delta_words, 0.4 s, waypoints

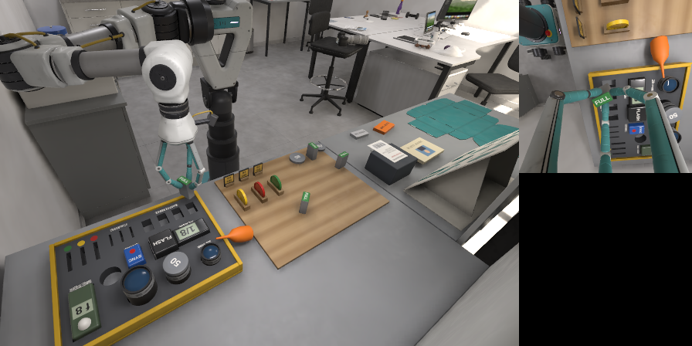R -168 475 500, -1 100 0, -6 0 -100, 19, tips 0 -15 199, 12 8 198, -16 9 199. Base. Camera 598, 3 65 76, 100 -5 0

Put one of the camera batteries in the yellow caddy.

R left 58 down 27 near 57 cw 25 tipleft 1 close 15t500517494i480487492m523485490 B500500500
